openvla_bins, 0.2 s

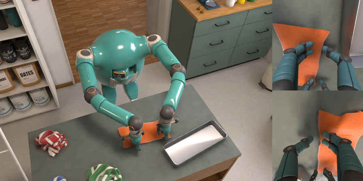R -4 302 1347, -1 61 79, -33 -75 57, 23, tips 0 -21 146, 12 20 147, -12 19 147. L 152 256 1383, -1 62 78, 32 74 -59, 22, tips 0 20 146, 12 -19 147, -12 -19 146. Base. Camera 2101, -1 -66 -76

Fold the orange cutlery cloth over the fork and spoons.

130 118 121 123 129 127 46 128 128 128 128 128 128 128 128 128 125 121 118 123 130 127 46 128 128 128 128 128 128 128 128 128 128 128 128
